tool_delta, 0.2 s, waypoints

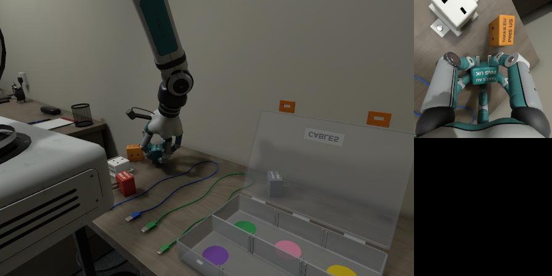R -162 319 755, -33 91 27, 71 5 70, 38, tips 0 -31 146, 31 -9 146, 19 25 146, -11 15 146, -30 -10 146. Base. Camera 1120, -1 35 94, 100 4 0

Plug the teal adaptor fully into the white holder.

R497499505492499522485t500509497i485504495m489489494r507490494l512507495 B500500500
